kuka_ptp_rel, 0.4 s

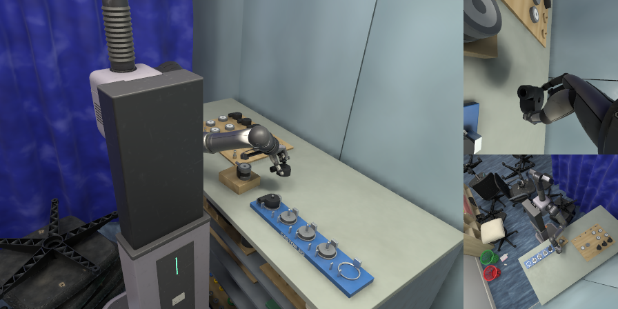R joints 18 17 -32 125 17 94 78, -150 -469 107, -43 -25 -87, 50 -87 0, 32, tips 13 9 105, 13 69 105, 5 38 53, -8 36 47. Torso joints 810. Base. Camera -799 359 763, 64 -57 -51, -65 -76 4

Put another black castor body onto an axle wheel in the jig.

PTP_REL {A1 -14.13, A2 -1.22, A3 16.25, A4 -7.81, A5 10.02, A6 7.34, A7 -5.05}
GRIP(16.4)
